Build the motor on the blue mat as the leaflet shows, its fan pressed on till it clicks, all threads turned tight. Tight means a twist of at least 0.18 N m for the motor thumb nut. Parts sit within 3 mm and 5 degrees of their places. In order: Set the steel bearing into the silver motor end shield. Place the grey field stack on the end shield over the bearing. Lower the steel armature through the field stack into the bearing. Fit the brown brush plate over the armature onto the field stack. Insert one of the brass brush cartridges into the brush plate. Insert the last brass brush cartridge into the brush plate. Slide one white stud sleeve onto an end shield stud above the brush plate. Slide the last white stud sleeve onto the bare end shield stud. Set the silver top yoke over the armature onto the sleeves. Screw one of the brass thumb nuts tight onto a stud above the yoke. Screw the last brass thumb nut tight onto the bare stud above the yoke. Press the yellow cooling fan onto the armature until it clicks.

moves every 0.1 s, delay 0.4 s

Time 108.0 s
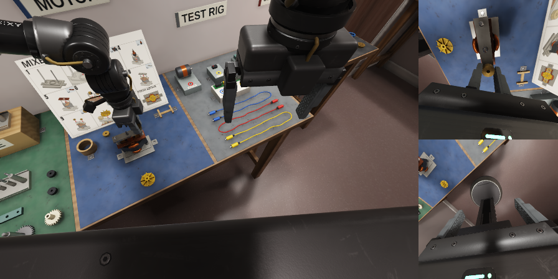C559 R522558297500600500600500508110e585482307 L437627339500600500498500600025e389530314

L500500500500559500500
L500500500500559500500
L500500500500558500500e505491500
L500500500500559500500
L500500500500559500500e499501500
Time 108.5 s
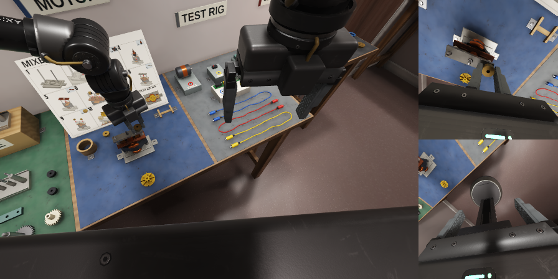C559 R522558297500600500600500508110e585482307 L437627339500600500583500555025e390527314

L500500500500558500500
L500500500500559500500
L500500500500559500500e500500500
L500500500500558500500
L500500500500559500500
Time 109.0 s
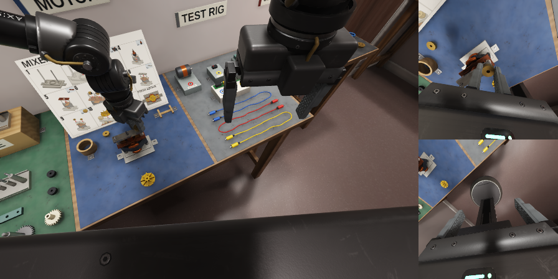C559 R522558297500600500600500508110e585482307 L437627339500600500591500458025e392523314

L500500500500559500500
L500500500500559500500e496504500
L500500500500559500500
L500500500500558499500
L500500500500555500500
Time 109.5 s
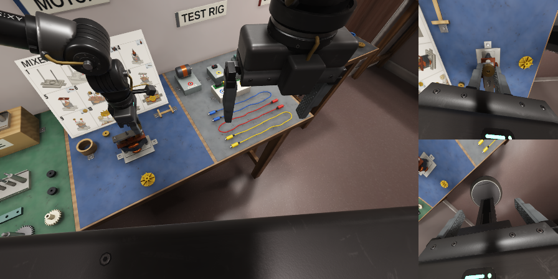C559 R522557297500600500600500508110e585482307 L437627339500600500511500401025e393523314

L500500500500537500500
L500500500500515500500
hold
hold
L500500500500495500510
